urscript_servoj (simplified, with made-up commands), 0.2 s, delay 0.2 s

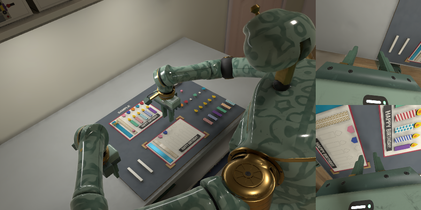R joints 66 26 -61 98 110 -133 34, 495 -123 49, 1 0 -100, 96 -27 1, 28. L joints 96 53 -90 104 121 -106 69, 494 270 109, 0 0 -100, -26 -96 0, 60. Torso joints 285. Base. Camera 35 591 893, 43 -60 -67, -85 -51 -8
right: servoj([1.1564, 0.4520, -1.0652, 1.7075, 1.9137, -2.3135, 0.5991])
right: rq_move(191)
left: servoj([1.6763, 0.9314, -1.5736, 1.8160, 2.1110, -1.8497, 1.2046])
left: rq_move(116)
set_torso([0.285])
set_base([0.000, 0.000, 0.0000])

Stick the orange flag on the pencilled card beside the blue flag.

right: servoj([1.0736, 0.6336, -0.9525, 1.7763, 1.9262, -2.3124, 0.4553])
left: servoj([1.6773, 0.9316, -1.5736, 1.8160, 2.1119, -1.8507, 1.2049])
set_base([0.000, 0.000, 0.0002])
